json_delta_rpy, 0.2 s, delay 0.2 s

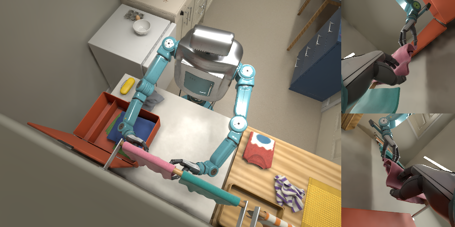R 762 -97 303, 90 38 22, -44 77 45, 44, tips 20 36 124, 21 94 125, 4 94 125. L 760 103 311, 90 -38 22, 44 78 -45, 43, tips 19 -36 125, 21 -94 125, 4 -94 125. Base. Camera 863 126 1278, -38 -17 -91, -43 90 2

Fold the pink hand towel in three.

{"right": {"position": {"x": -11.2, "y": 1.3, "z": 1.3}, "rotation": {"roll": -0.1, "pitch": -1.3, "yaw": 2.4}}, "left": {"position": {"x": -11.1, "y": -1.8, "z": 1.0}, "rotation": {"roll": -0.1, "pitch": -1.3, "yaw": -2.4}}}
